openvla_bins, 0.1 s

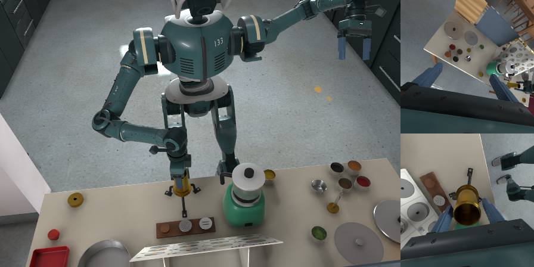R -73 160 1161, 3 68 73, 2 -73 68, 67. L 545 -273 1116, 3 99 13, -91 8 -42, 110. Base. Camera 1107, -2 -69 -73

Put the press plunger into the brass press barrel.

125 121 120 128 124 124 205 131 140 130 130 127 127 162 128 128 128
